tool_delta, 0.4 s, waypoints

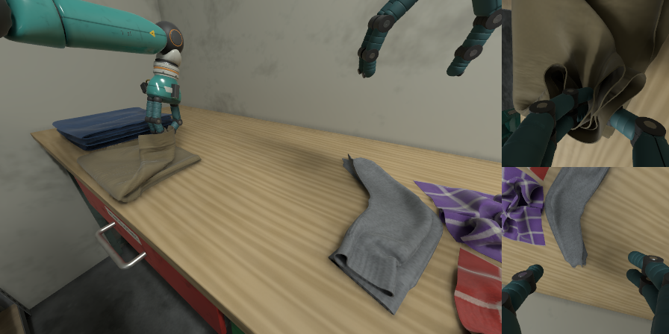R 231 1 298, 3 98 17, -99 0 17, 99, tips 0 -59 145, 12 58 147, -12 57 147. L -240 170 469, -16 94 -29, 42 33 84, 0, tips 0 17 145, 12 2 146, -12 1 146. Base. Head 35 30. Camera 1061, 0 50 87, 100 0 0

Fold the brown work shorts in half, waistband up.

R500500500500500500501t500500500i500500500m500500500 L498508506503502508500t500469482i500522486m500522486 B500500500
